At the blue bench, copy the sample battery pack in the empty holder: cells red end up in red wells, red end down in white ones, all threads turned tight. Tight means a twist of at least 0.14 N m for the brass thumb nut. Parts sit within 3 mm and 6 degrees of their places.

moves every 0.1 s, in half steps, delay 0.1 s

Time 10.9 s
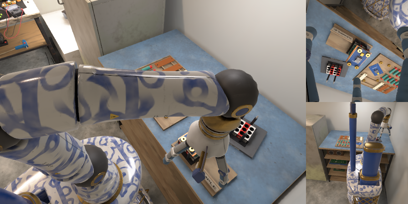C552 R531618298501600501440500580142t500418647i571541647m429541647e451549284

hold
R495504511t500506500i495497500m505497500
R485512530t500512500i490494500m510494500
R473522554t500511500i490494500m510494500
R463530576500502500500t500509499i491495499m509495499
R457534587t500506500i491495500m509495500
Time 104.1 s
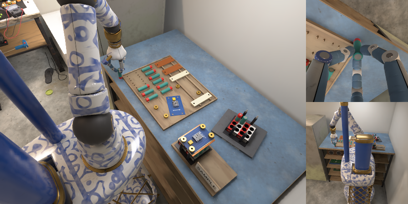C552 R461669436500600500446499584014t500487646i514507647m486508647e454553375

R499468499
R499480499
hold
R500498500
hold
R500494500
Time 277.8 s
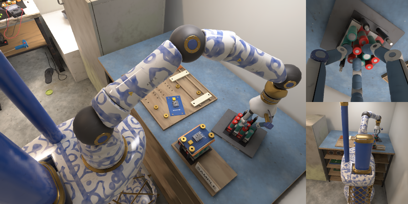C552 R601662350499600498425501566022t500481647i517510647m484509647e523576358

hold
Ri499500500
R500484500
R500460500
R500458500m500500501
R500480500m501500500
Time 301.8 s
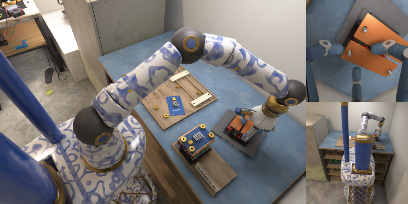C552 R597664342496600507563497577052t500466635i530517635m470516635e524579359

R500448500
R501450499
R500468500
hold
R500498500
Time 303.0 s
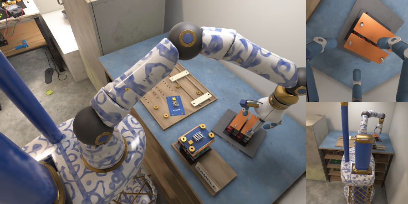C552 R597653342496600507563497577092t500447646i547527646m453527646e522574359

Rt500485498i513507498m487507498
Ri505503499
hold
Rt500498500m499501500
Rt500499500
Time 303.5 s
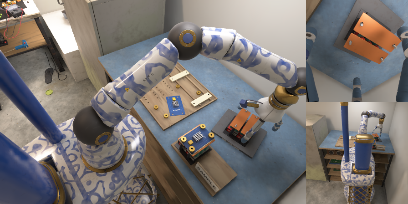C552 R597653342496600507563497577142t500419647i571541647m429540646e522574359

R499500504499504501500t500506500i497499500m503499500
R485500521499522501500t500512500i493496500m508495500
R468500544497546500500t500512500i490494500m510494500
R454498564496568501500t500509500i490494500m510494500e447488557
R445498577494580503500t500506500i491495500m510495500e437494567
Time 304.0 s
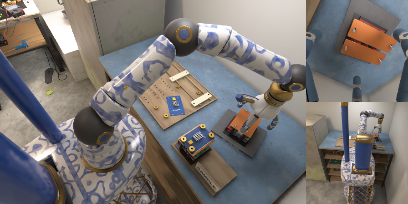C552 R594653347497600507576498565129t500429647i563537647m437536647e518573363

R442500583494586503500t500505500i491495500m510495500e432498567
R440500584494588503500t500505500i490495500m510494500e430504563
R440500581494590503500t500506500i491494500m510494500e430508560
R442500583494588503500t500507500i491494500m510494500e432514556
R442500583496588501500t500508500i490494500m510494500e433520552
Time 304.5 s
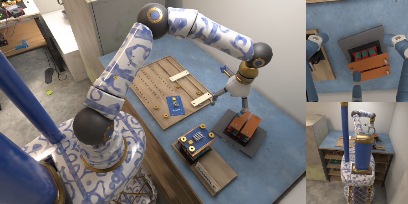C552 R579653369500600504599500489100t500438647i549528647m452528647e499573381

R442504580496588501500t500508500i490494500m510494500e436524546
R449516573496586501500t500508500i490494500m510494500e445532542
R457532561497578503500t500508500i489494500m510494500e460538536
R471554541497548503500t500509500i495498500m505497500e478536526
R485570521t500512500i495497500m504498500e493536518
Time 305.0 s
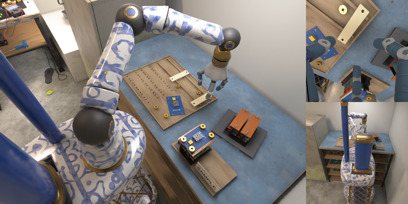C552 R564656390501600501561500421069t500451647i534519647m467519647e483580393

R493572510t500512500e502536516
R497564503t500502499i494497499m505497499
R499538499t500504498i491495497m508495497
Rt500502499i499499499m501499499
R500500500t500507499i497498499m503499499
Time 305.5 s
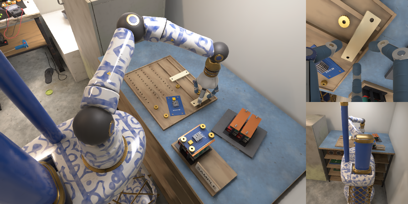C552 R562673393500600500556500417049t500463646i526515646m474515646e483589397

Rt500506499i497498499m503498499
Rt500501501i504502501m496502501
Rm495503502
R501498499
hold
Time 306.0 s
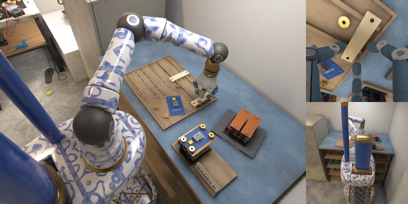C552 R562673393500600500556500417045t500468646i526514646m474515645e483589397

hold
hold
R503514497
R503530494
R501534496500498500500
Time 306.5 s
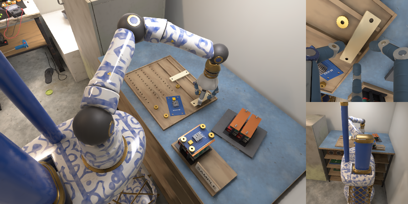C552 R563675393500600500556500417051t500467647i529516646m471517647e483589397

R500528500
R500516500
hold
hold
Rt500503500i498499500m503499500
Rt500505500i496498500m505498500
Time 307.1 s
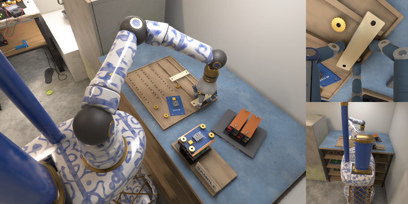C552 R563680392500600500557500418050t500467647i529516646m471516647e485592397

Rt500505500
Rt500505500i496498500m504497500
Rt500499500i496498500m504497500
Rt500499500i501500500m505497500
Rm502498499
Rt500507498i496497499m504497498
R500498500t500508498i494497499m504497498
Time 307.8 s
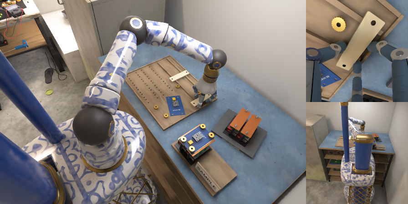C552 R563680392500600500557500418042t500470647i526515646m477514647e485591397

R500488500i494496498m505496498
R500476500i496496498
R500470500i498496499e493490499
R500470500e493492499
R500482500
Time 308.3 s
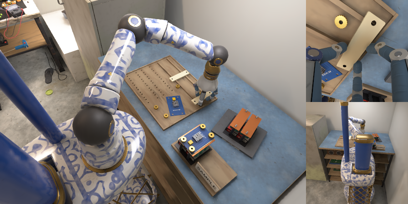C552 R563675392500600500557500418038t500472647i522514646m479514646e484590397

Ri496497498m504496498
hold
hold
R500466500
R500432500i499496499
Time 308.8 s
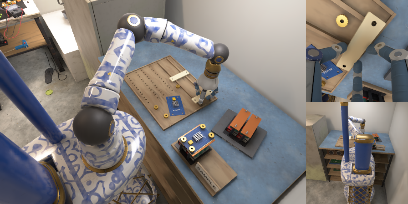C552 R562673392500600500557500418036t500472647i521514645m480514646e483589397

R503410497e491460486
R507406493500494500500e497462483
R514432486501464501500e510464479
R521464478501430501500e524470476
R529486473501412501500e534476474
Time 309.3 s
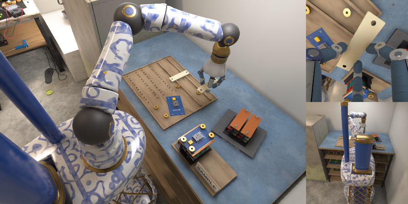C552 R565652390500600501571500430037t500472647i522514645m480514646e483579392

R531496471501406501500e536480474
R531498468501404501500m501496499e536480471
R532498467500402500500e536482471
R532500467500404500500e535484470
R533500468500404500500e535486470
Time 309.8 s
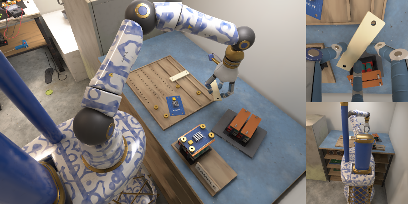C552 R573651382499600500599501512037t500472647i522514645m480514646e492573385

R532500467501402501500e535488470
R531498468501402501500e533488468
R533498468501402499500e532488467
R533500468501404499500e531490468
R531500468500404500500e529490467
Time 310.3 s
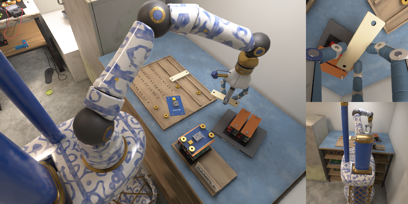C552 R581651374499600499558502582037t500472647i522514645m480514646e502569376

R531500468500404500500e526492467
R532498467501404499500e526492467
R532498467500402497500e526492464
R531500468499402499500e526494464
R528504471500408500500e526498467
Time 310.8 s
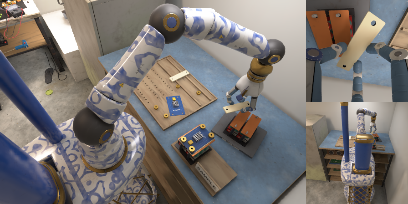C552 R590651365501600498471502596037t500472647i522514645m480514646e510567367

R524514478501434499500e521502478
R514526486501460499500
R506528494499480499500
R503524497
R499514499
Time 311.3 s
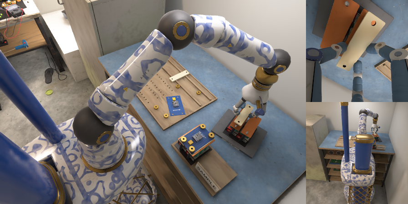C552 R595656360502600498425503566037t500472647i522514645m480514646e515569362

hold
Ri499496500m500495500
hold
R500500500
R499502501500500497500
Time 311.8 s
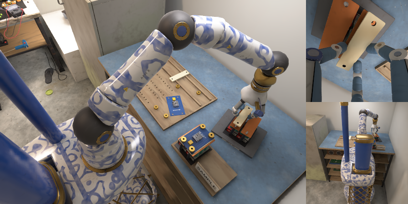C552 R595658359503600498425503566037t500471647i522514646m479513647e516569362

R499506501499498496500
R499508501
R500510500499500499500
R500510500
R500510500
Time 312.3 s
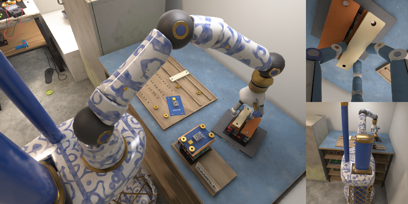C552 R595660360505600497425505566037t500471647i522514646m479513647e515569363

R500510500
R500510500
hold
hold
hold
Rt500503499i500498500m501498500
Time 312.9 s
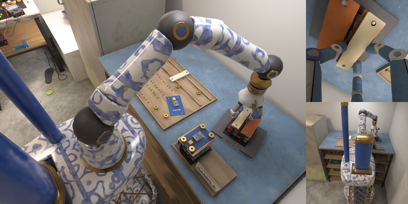C552 R595662360505600497425506566037t500471647i522514646m479513646e515570363

Rt500501500i500500501m501500500
Rt500499500i501501500m499500500
Rt500499500i502501500m498501500
Rt500498500i503501500m497501500
Rt500498499i504502500m496502500
Rt500496499i507503500m491504500
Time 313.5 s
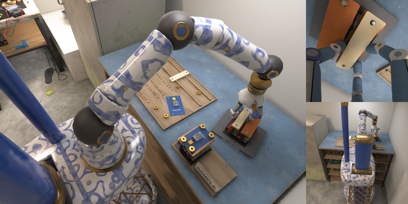C552 R595662360505600497425505566039t500469647i522514646m479514646e515570363

Rt500498500i508504501m490504501
Ri508503501m491504501
Rt500501500m494503501
Ri505502501
R500500500
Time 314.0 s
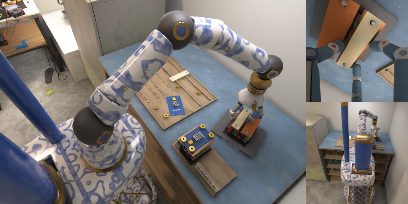C552 R595662360505600497425505566053t500466647i530517646m469517646e515570363

R500486500m500500501
R500460500i502501502m503499500
R486450517500502500500i498499501
R461464546501504501500i496499500e461478520
R443480570501506501500m502499500
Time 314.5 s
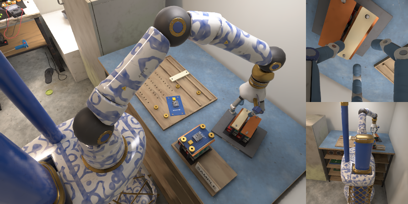C552 R594655361505600497425505566055t500467647i533518648m469518647e513567362

R435492582500508503500i498499499
R433498583500510503500
R432500584500510503500e448490533
R432498584500508503500e448494533
R430500583500508503500e451496528
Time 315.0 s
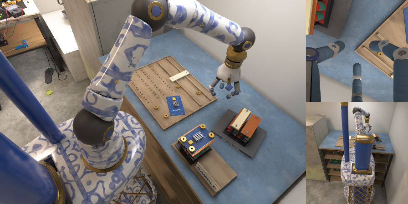C552 R577652383504600498431504572051t500467647i529517647m471517647e499562371

R430500583501510501500e452498526
R432500584501510501500e454500525
R432500584503508503500e459502525
R432500584503508503500e461506523
R433498583501508501500e461510523
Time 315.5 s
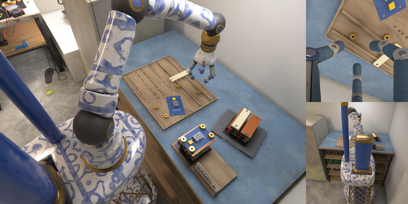C552 R556652408502600499438502578051t500467647i529517647m471517647e485561378

R433500583500508503500e464512523
R433506583500510503500e468516525
R436518580503510503500e471522527
R447538566503508503500
R467562543
